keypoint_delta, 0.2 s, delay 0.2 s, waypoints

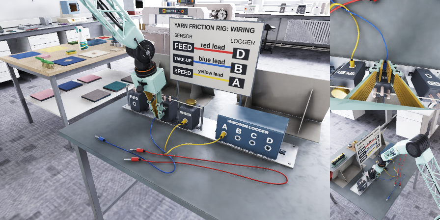R -43 508 891, 16 96 24, -82 -1 58, 14. Camera 582, -1 48 87, 100 2 0

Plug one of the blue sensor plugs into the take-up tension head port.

R507500512493499512515500496
